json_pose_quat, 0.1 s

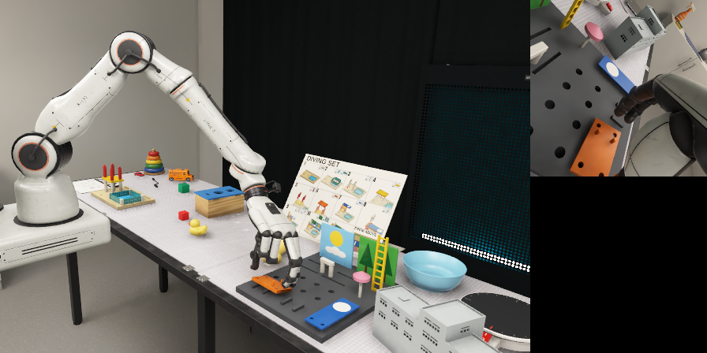R 450 -474 66, -20 -2 -98, -2 -100 3, 108, tips 21 2 177, 33 131 178, 9 131 178, -14 57 94, -31 55 85. Base. Camera -280 -1204 587, 67 70 -25, 73 -68 3
{"arm": {"position": [0.450, -0.474, 0.066], "rotation": [0.013, 0.995, -0.009, -0.099], "gripper": 0.108, "thumb": [0.021, 0.002, 0.177], "index": [0.033, 0.131, 0.178], "middle": [0.009, 0.131, 0.178], "ring": [-0.014, 0.057, 0.094], "little": [-0.031, 0.055, 0.085]}, "base": [0.000, 0.000, 0.000]}

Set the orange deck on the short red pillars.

{"arm": {"position": [0.449, -0.473, 0.054], "rotation": [0.013, 0.995, -0.005, -0.099], "ring": [-0.014, 0.057, 0.093], "little": [-0.030, 0.055, 0.085]}}
